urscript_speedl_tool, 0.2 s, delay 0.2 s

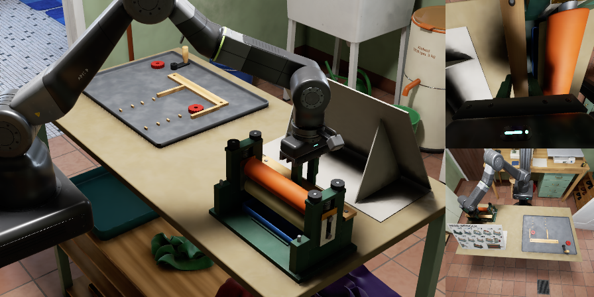R 169 790 1165, 0 100 0, -79 0 -61, 33. Base. Camera 890, -1 51 86, 100 1 0

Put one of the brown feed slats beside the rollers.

speedl(in_tool([0.003, -0.001, 0.001, 0.00, -0.01, 0.01]), a=5)
rq_move(144)
set_base([0.000, 0.000, 0.00])
